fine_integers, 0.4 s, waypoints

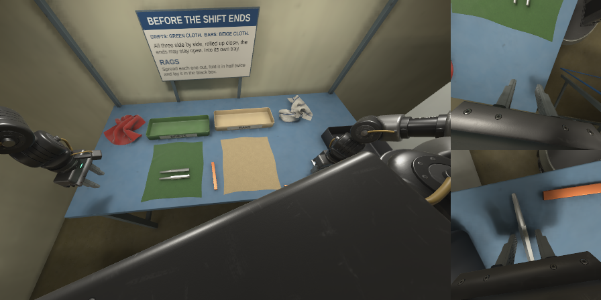R 222 -553 14, 0 0 -100, 26 97 0, 38. L 492 328 141, 1 0 -100, -95 30 0, 40. Base. Head -23 57. Camera 114 -27 669, 50 -21 -84, -39 -92 0
22232,-55275,1413,4077,31138,-28,3795,49247,32826,14074,-18552,25283,-12,4013,0,0,0,-4010,10013

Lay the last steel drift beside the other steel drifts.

22164,-55245,1417,4077,31138,-31,2495,49253,32836,14068,-18552,25284,-13,4013,0,0,1,-3987,10006
